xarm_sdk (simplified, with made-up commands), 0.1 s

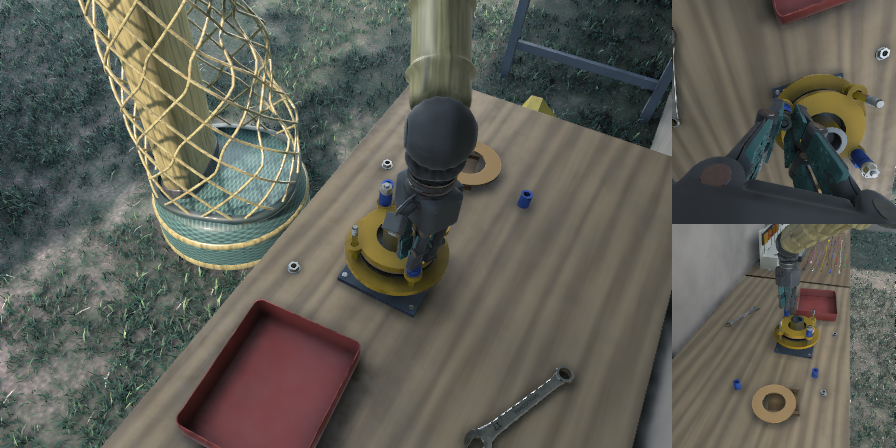R 657 -777 153, 0 0 -100, -65 76 0, 13. Camera 627 -1288 815, -12 63 -77, 98 18 0
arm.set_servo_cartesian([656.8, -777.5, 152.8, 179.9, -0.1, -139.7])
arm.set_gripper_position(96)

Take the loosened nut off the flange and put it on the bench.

arm.set_servo_cartesian([657.1, -777.1, 151.8, 180.2, 0.3, -113.2])
arm.set_gripper_position(0)
